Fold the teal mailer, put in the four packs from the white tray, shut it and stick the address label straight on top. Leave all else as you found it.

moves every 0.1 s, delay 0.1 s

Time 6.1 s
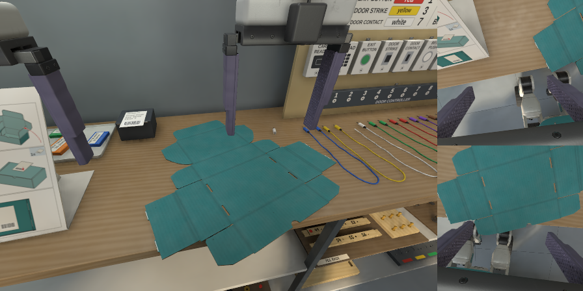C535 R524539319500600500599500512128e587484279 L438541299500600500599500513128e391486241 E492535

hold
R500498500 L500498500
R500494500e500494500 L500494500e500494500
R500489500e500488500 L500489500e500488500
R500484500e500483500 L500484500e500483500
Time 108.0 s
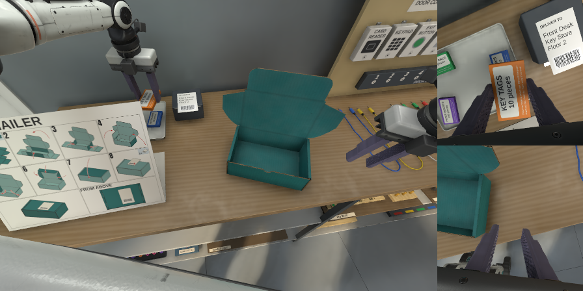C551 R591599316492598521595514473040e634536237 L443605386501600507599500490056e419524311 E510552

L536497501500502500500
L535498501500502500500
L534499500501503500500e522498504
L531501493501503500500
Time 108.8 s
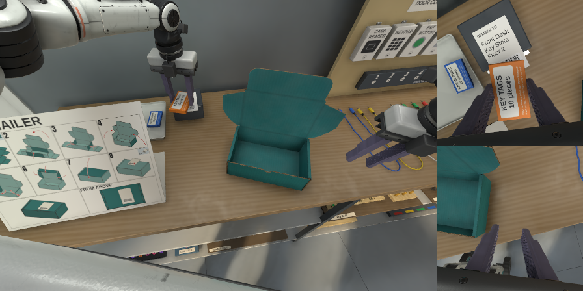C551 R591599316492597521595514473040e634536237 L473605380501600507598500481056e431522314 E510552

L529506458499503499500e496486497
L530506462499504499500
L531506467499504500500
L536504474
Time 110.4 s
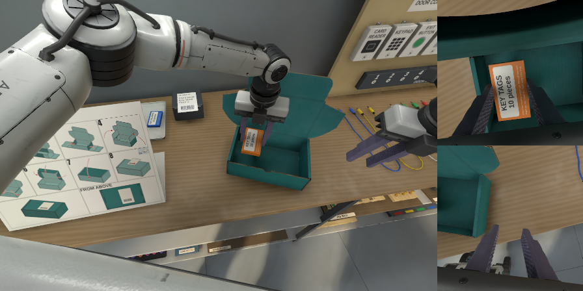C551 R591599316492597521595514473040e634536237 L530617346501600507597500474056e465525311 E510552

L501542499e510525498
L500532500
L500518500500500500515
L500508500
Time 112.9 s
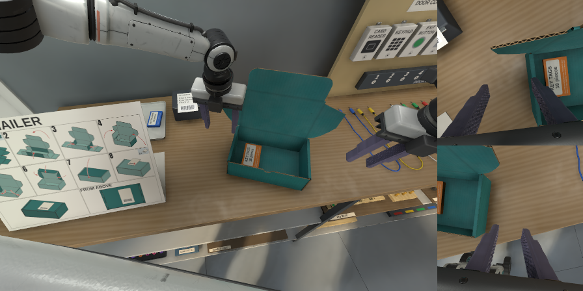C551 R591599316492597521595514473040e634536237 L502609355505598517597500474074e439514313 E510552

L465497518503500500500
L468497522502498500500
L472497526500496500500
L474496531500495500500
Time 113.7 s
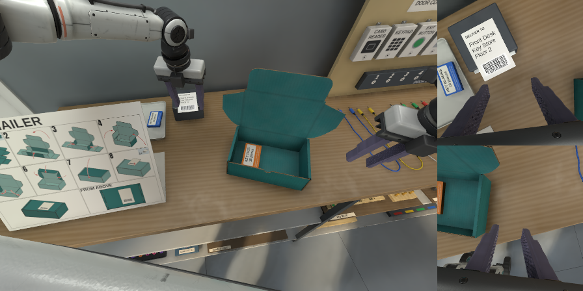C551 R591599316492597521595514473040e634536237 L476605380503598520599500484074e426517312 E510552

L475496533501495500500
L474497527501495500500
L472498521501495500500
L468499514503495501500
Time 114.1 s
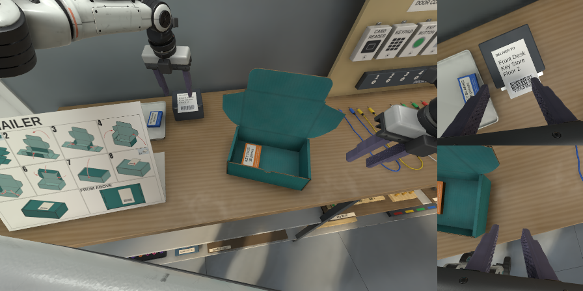C551 R591599316492597521595514473040e634536237 L465604393502598520600500491074e429522314 E510552

L464500509505496501500
L457501507506496500500e470494493
L451502506505496500500
L448502505505496500500
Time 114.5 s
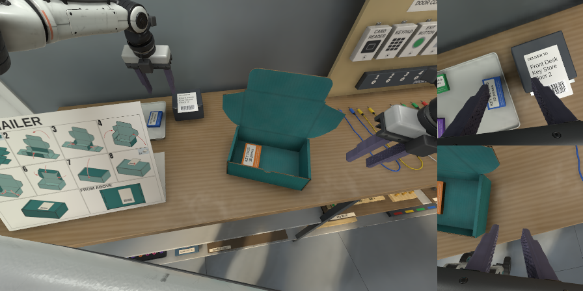C551 R591599316492597521595514473040e634536237 L448604397500596527600500498074e421523312 E510552

L446504503506497500500
L445505502506497501500
L445506502505496501500
L449507502505496500500
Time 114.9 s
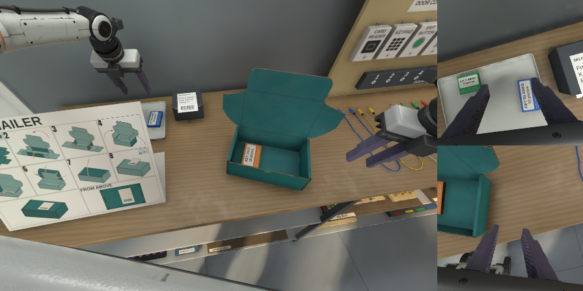C551 R591599316492597521595514473040e634536237 L424606399498594535600501503074e406523306 E510552

L452508501505496500500
L458509501505496500500
L465510502505497501500
L475511503506497501500
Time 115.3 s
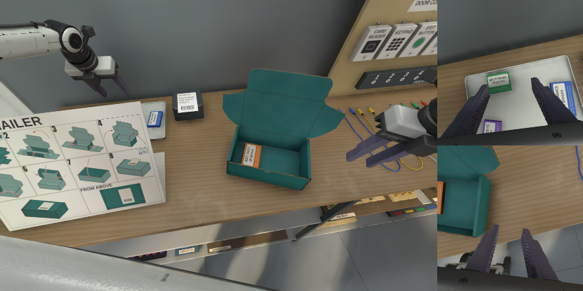C551 R591599316492597521595514473040e634536237 L405610399496591541600500509074e396527301 E510552

L484514503505496500500
L492527502503497500500
L497535502
L500526501
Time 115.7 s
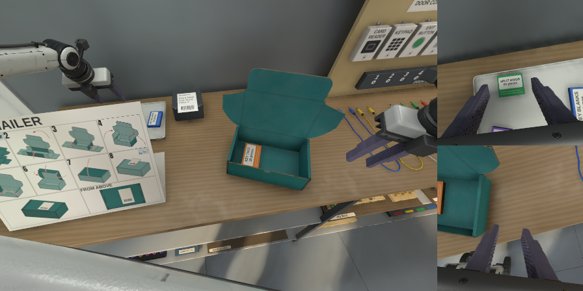C551 R591599316492597521595514473040e634536237 L398619401494588546599500513074e394532299 E510552

hold
hold
hold
L499511503
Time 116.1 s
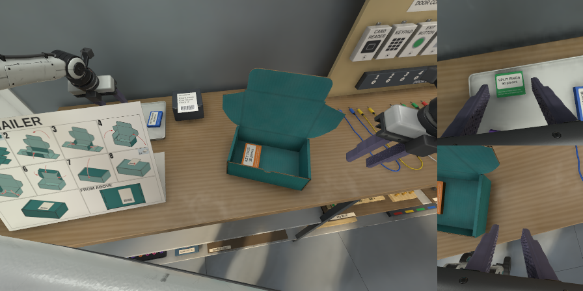C551 R591599316492597521595514473040e634536237 L399623401494588547599500513074e395535300 E510552

L498520507500501500500
L498522509
L499518509
L500514507
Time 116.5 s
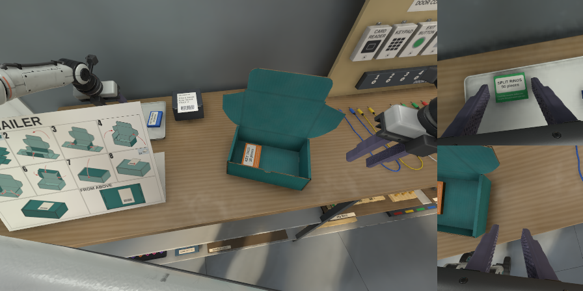C551 R591599316492597521595514473040e634536237 L398631404494588546599500512074e399541303 E510552

L499511505
hold
hold
L500500500
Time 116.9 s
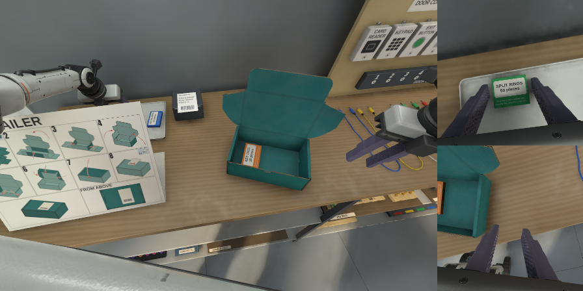C551 R591599316492597521595514473040e634536237 L398634405494588547599500512074e404546305 E510552

L500500500500500500460
L500500500500500500460
L500500500500500500460
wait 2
L500500500500500500460
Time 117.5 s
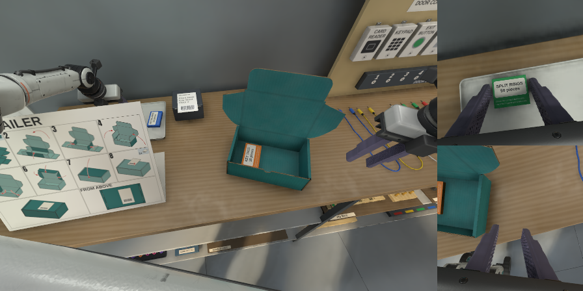C551 R591599316492597521595514473040e634536237 L398634405494588547599500512060e404546305 E510552

L500499500500500500490
L500492499500500500490
L500483498500500500490e492483499
L500473498
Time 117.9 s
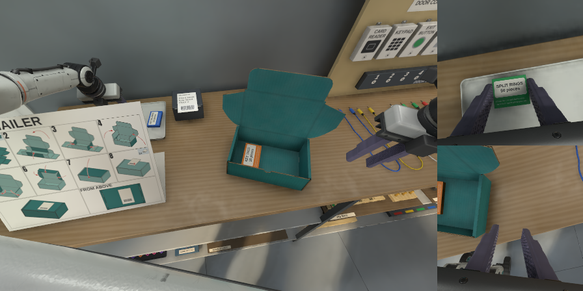C551 R591599316492597521595514473040e634536237 L398632405494588547599500512059e403545304 E510552

L501465498
L500455497
L500451496
L501467497
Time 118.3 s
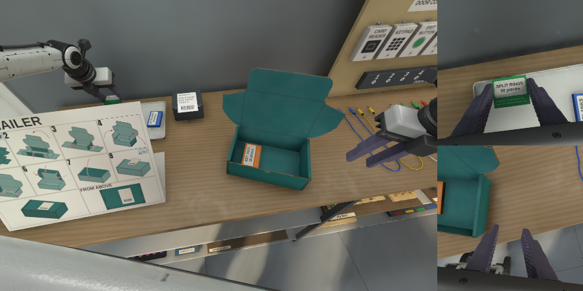C551 R591599316492597521595514473040e634536237 L398615404494588547599500512059e397534302 E510552

L501489499
hold
hold
L522496501498501500500
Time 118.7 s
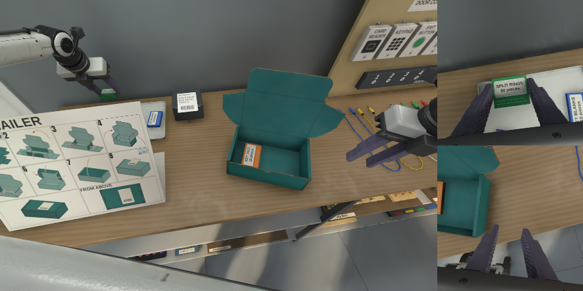C551 R591599316492597521595514473040e634536237 L398610403494588546599500512059e395530300 E510552

L544493502496503500500e519491513
L553492502495504501500e525489516
L551493500494504500500e525493514
L548494498494503499500e524495512
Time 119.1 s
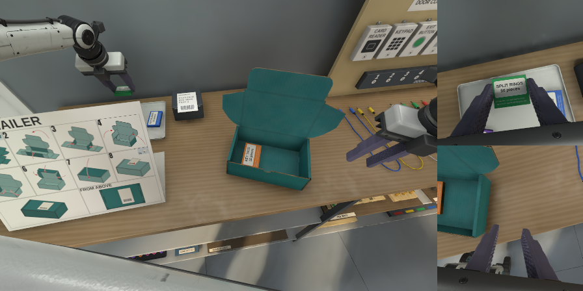C551 R591599316492597521595514473040e634536237 L415607404496591541600501508059e401527304 E510552

L546494497495503499500e523497512
L545495495495504500500e522496509
L544496494495504500500e523497509
L542496493495504499500e523497509
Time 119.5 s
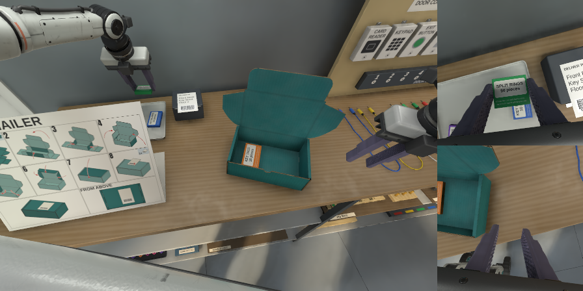C551 R591599316492598521595514473040e634536237 L435605402498594534600501502059e412525309 E510552

L539497492494504499500
L537498491494504500500
L536499490495503500500
L534499489495503500500
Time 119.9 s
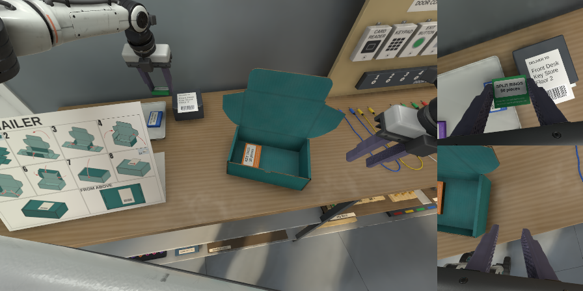C551 R591599316492597521595514473040e634536237 L452604398500597526600501497059e422525312 E510552

L532500487495504500500
L530501484497505499500
L528502480499505499500e499490499
L525502473500505500500
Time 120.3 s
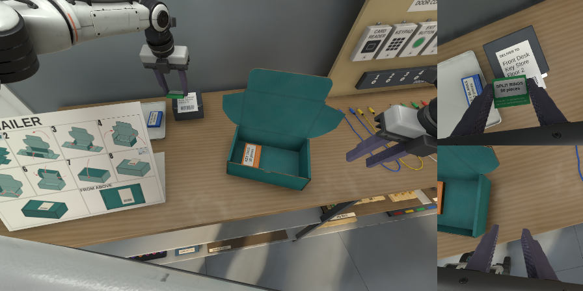C551 R591599316492597521595514473040e634536237 L466604392502598521600500491059e428525314 E510552

L524503467500505500500
L522504462499505500500
L522505460499505500500
L523505460499505500500
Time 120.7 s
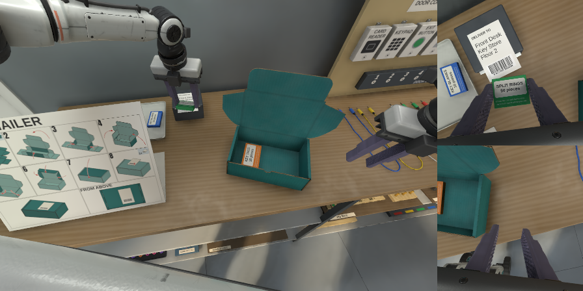C551 R591599316492597521595514473040e634536237 L476605377503598521599501483059e424519312 E510552

L524505461499505499500e499491498
L526505465499505499500e505490499
L528504470500505500500e510494501
L533503476503503499500e516496503
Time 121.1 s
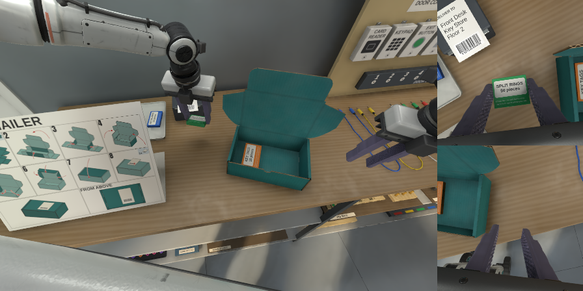C551 R591599316492597521595514473040e634536237 L487608361505598521597500476059e423515311 E510552

L539503481507501498500e521495503
L545502485509500498500e530494503
L548501486509500497500e536496503
L548501488508500497500e538499502
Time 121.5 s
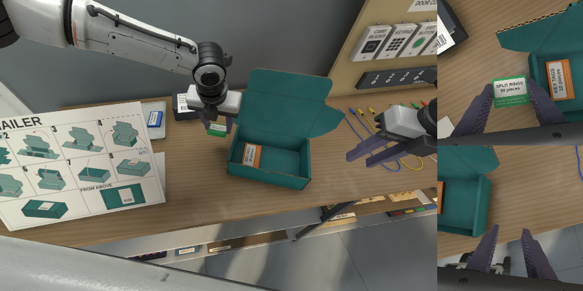C551 R591599316492598521595514473040e634536237 L505609353507595531597501474059e433513312 E510552

L546501490509500497500e538500500
L540502492509501497500e535503499
L533503494508501497500e529503498
L525510496505500498500
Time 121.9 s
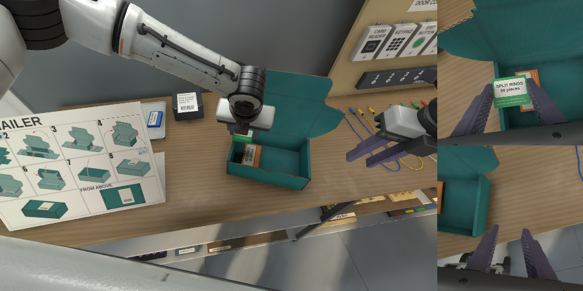C551 R591599316492598521595514473040e634536237 L523610348511590542597500474059e449512312 E510552

L518518496
L513526497
L509530498
L504531499
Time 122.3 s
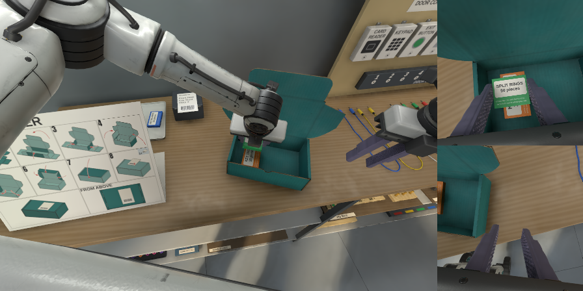C551 R591599316492597521595514473040e634536237 L531619347512589545597500474059e458518312 E510552

L501530499e510518500
L500524499e506515500
L500515500500500500515e502515501
L500507500500500500500e499509501
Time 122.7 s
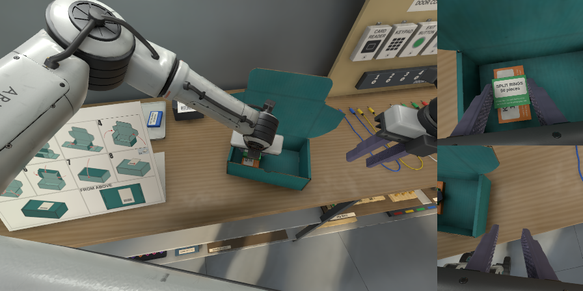C551 R591599316492597521595514473040e634536237 L532630346512589545597500474059e462526312 E510552

Le498504501
hold
hold
hold
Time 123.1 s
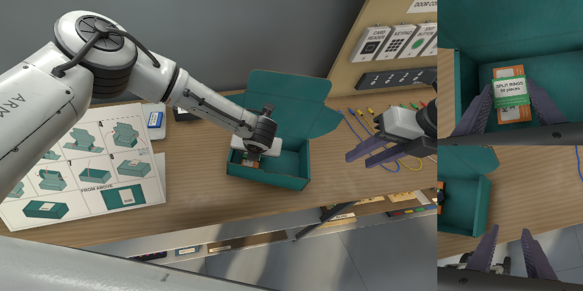C551 R591600316492597521595514473040e634536237 L532632347512588545597500474059e461530312 E510552

hold
hold
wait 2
L500484500
L499468500
